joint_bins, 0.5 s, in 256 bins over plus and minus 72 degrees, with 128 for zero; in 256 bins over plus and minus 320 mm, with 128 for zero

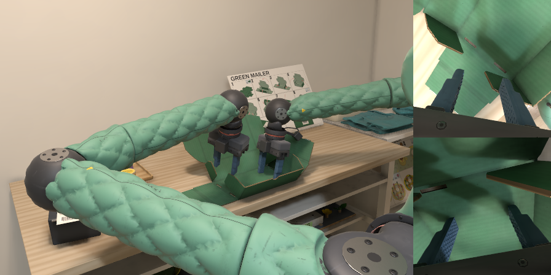R joints 103 45 -104 107 -77 73 -31, 753 -146 16, 0 21 -98, -100 0 0, 70. L joints 100 35 -89 114 84 -87 13, 729 36 98, 28 -4 -96, -87 -42 -24, 50. Torso joints 464. Base. Camera -189 614 566, 82 -46 -33, -51 -86 -5

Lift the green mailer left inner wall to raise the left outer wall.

128 128 128 128 128 128 128 161 123 138 129 118 145 124 188 116 128 128 128 128
